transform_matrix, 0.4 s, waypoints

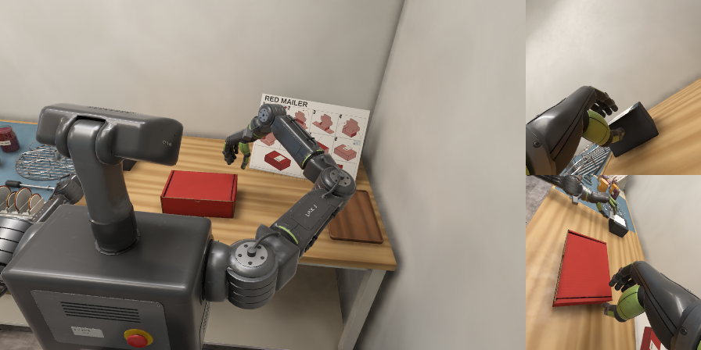R 570 -128 980, -1 1 -100, 44 90 0, 34, tips 15 22 124, 21 71 125, 4 71 125, -13 73 122, -27 75 109. L 650 349 898, 87 -2 -50, -50 3 -87, 35, tips 15 -22 125, 21 -71 126, 4 -72 125, -13 -72 122, -28 -74 110. Base. Camera -355 -233 1587, 82 1 -57, 7 -100 7
right matrix: -0.900 0.436 -0.008 0.570 0.436 0.900 0.008 -0.128 0.010 0.004 -1.000 0.980; gripper: 0.034; thumb: 0.015 0.022 0.124; index: 0.021 0.071 0.125; middle: 0.004 0.071 0.125; ring: -0.013 0.073 0.122; little: -0.027 0.075 0.109
left matrix: -0.036 -0.499 0.866 0.650 -0.999 0.031 -0.024 0.349 -0.015 -0.866 -0.500 0.898; gripper: 0.035; thumb: 0.015 -0.022 0.125; index: 0.021 -0.071 0.126; middle: 0.004 -0.072 0.125; ring: -0.013 -0.072 0.122; little: -0.028 -0.074 0.110
base: 0.000 0.000 0.000

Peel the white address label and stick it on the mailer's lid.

right matrix: -0.900 0.437 -0.008 0.569 0.436 0.900 0.008 -0.128 0.010 0.004 -1.000 0.980; gripper: 0.035; thumb: 0.015 0.022 0.125; middle: 0.004 0.072 0.125; little: -0.027 0.074 0.109
left matrix: -0.037 -0.502 0.864 0.658 -0.999 0.038 -0.020 0.349 -0.023 -0.864 -0.503 0.898; thumb: 0.015 -0.022 0.124
